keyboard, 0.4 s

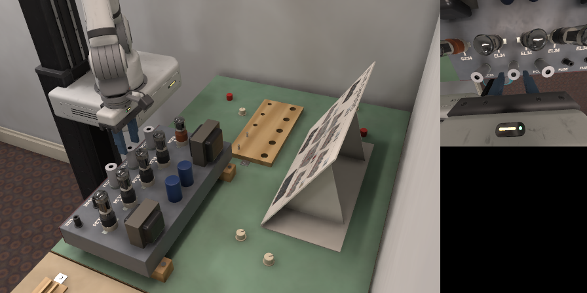R -261 631 816, 0 100 -1, -43 0 -90, 40. Base. Camera 795, -3 62 78, 100 6 0

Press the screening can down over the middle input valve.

> r2 x28
